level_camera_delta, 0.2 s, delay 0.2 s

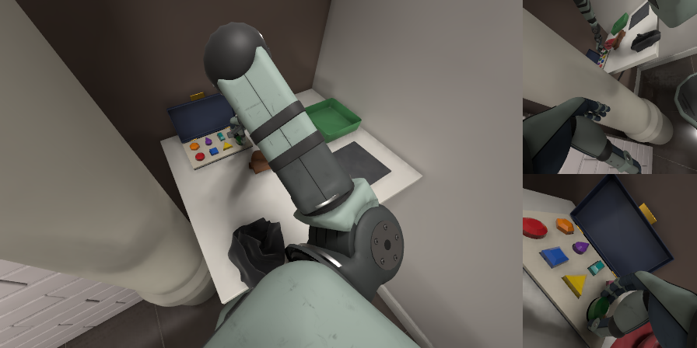R -83 526 544, -1 100 -1, -55 0 84, 33, tips 13 8 105, 20 54 106, 5 54 106, -8 35 51. L -384 388 -156, 0 100 1, -16 1 -99, 81, tips 13 10 103, 18 -89 104, 3 -90 105, -11 -90 102. Base. Head -46 54. Camera 552, 0 81 58, 100 0 0

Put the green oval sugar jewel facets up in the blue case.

R500502500500500500485t500506500i500498499m500497499r500500500 L500500500 B500500500
